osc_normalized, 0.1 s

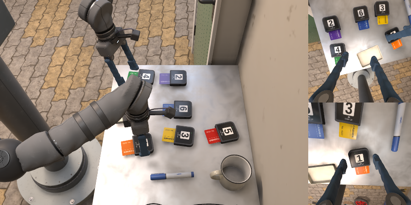R 617 -145 864, 0 0 -100, 35 -94 0, 82. L 531 48 950, 28 -10 -96, -25 -97 3, 69. Camera 778 -561 1702, -15 55 -82, 98 19 -5

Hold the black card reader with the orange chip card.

[-0.001, 0.001, -0.005, 0.000, 0.000, 0.000, -0.32, 0.000, 0.000, 0.000, 0.000, 0.000, 0.000, -0.12]
